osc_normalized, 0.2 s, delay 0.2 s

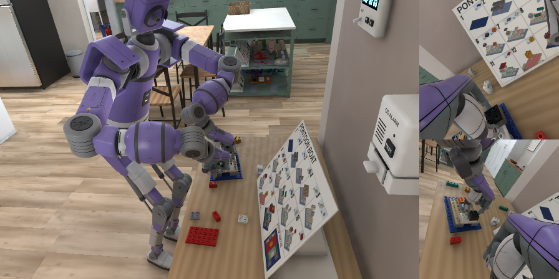R 456 -260 134, -7 3 -100, 35 94 0, 0, tips 21 44 80, 17 48 124, 6 43 74, -10 40 66. L 430 -100 85, 1 0 -100, -91 -41 0, 15, tips 15 -26 124, 15 -67 125, 6 -45 63, -11 -43 55. Base. Camera 789 -980 761, -37 77 -52, 92 39 -7

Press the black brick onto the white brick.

[0.000, 0.000, 0.000, 0.000, 0.000, 0.000, 1.00, 0.000, 0.000, 0.000, 0.000, 0.000, 0.000, 0.000, 0.000, 0.000, 0.000, 0.000, 0.000, -0.001, -0.002, -0.013, -0.012, 0.006, 0.015, 1.00, 0.000, 0.000, 0.000, 0.000, 0.000, 0.000, 0.000, 0.000, 0.000, 0.000, 0.000, 0.000, 0.000, 0.000, 0.000]
